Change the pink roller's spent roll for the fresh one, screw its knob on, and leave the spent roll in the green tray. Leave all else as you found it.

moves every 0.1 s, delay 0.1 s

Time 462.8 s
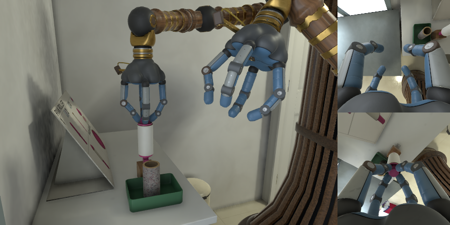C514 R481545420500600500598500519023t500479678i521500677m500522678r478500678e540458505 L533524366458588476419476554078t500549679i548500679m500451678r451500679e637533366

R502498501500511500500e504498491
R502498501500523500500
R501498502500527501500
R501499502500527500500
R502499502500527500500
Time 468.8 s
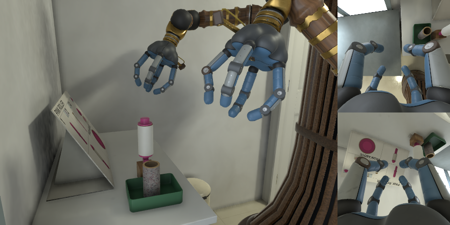C514 R480525457456586474500471404050t500465679i535500678m500535679r466500678e531447577 L533524366458588476419476554078t500549679i548500679m500451678r451500679e637533366

done
